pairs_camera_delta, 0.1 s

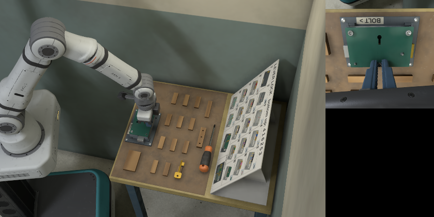R -49 50 1771, 7 56 83, 18 -82 54, 8. Base. Camera 1544, -8 -55 -83

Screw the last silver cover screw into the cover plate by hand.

position x=+0 y=+0 z=+0 rotation rx=+2.0 ry=+13.8 rz=+20.7 grip=-3 | base forward=+0 left=+0 turn_left=+0.0
